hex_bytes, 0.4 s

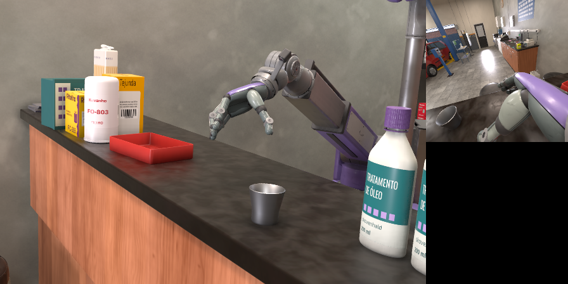R 69 173 1061, 7 67 -74, -100 2 -7, 93, tips 15 -10 122, 21 103 119, 4 105 123, -13 105 119, -28 102 98. Camera 1520, 1 19 98, 100 -5 0

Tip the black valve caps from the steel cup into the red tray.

9C2723BF882F9217911EB8028C381A7FF7A08248017B180D8007C08008007DA819
